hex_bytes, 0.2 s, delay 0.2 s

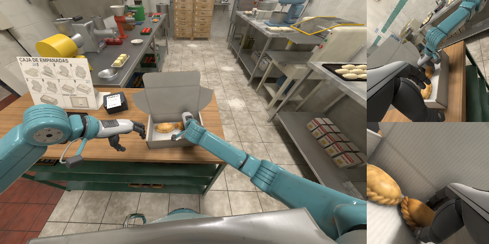R 13 529 432, -3 94 33, -10 -33 94, 41, tips 14 18 124, 21 75 126, 4 75 126. L -184 385 233, 8 99 7, -76 10 -64, 62, tips 15 -8 124, 21 -86 125, 4 -86 125. Base. Camera 557, 0 76 65, 100 0 0

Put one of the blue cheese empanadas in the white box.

80381D7A48008008008037FF7E580080081680C800814803800800800800800800593800800800800800800800800800800800800
